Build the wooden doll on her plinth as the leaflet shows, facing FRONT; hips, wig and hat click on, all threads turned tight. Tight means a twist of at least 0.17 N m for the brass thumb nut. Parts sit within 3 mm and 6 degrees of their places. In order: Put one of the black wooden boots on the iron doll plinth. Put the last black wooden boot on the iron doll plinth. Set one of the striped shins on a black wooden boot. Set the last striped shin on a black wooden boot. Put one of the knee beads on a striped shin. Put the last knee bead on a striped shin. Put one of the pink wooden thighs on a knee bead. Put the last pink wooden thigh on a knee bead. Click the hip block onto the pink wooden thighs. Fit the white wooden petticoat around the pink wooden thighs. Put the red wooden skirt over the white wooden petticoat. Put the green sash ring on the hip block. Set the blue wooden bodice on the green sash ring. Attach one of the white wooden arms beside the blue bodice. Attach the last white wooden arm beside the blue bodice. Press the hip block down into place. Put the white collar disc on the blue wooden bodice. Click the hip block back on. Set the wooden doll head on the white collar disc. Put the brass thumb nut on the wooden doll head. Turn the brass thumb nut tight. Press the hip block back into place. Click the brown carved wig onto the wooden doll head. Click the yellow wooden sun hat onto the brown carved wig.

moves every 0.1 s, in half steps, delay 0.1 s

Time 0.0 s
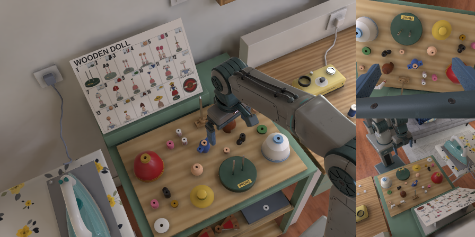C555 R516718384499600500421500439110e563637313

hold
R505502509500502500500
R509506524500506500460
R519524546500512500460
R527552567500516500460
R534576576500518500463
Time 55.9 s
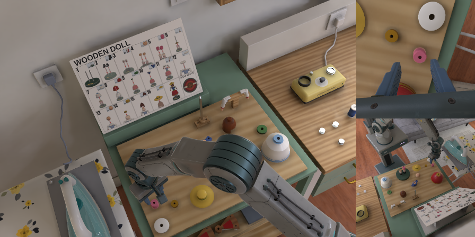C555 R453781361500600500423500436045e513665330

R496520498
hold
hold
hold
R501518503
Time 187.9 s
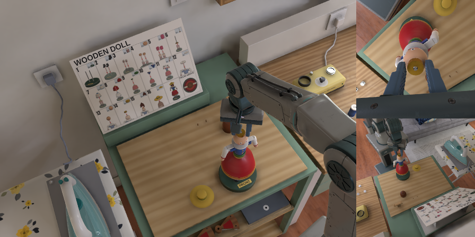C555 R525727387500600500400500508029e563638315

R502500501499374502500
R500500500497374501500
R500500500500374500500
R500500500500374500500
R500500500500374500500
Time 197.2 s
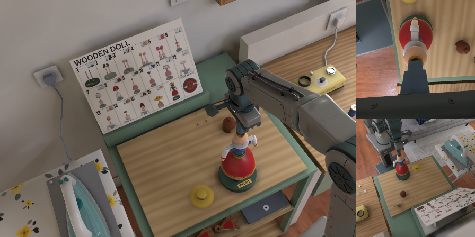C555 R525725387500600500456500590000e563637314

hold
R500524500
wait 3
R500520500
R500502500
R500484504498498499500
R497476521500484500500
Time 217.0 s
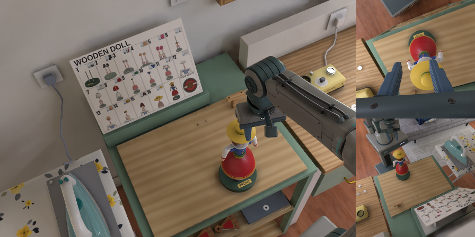C555 R533707371500600500401500483042e576636296

hold
hold
hold
hold
hold
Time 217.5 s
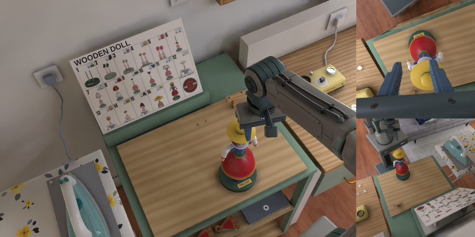C555 R533707371500600500401500483042e576636296

done
